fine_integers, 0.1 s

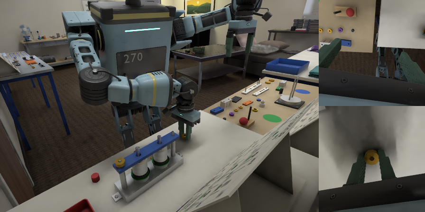R 412 11 15, 0 0 -100, -98 -19 0, 25. L 394 298 313, 0 0 -100, 0 -100 0, 110. Base. Camera 900 -379 462, -78 44 -45, 51 86 -4
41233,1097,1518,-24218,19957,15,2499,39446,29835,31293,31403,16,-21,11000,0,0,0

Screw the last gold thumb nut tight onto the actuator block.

41366,945,3004,-24895,19099,16,0,39464,29824,31304,31404,16,-17,11000,-10,-17,0
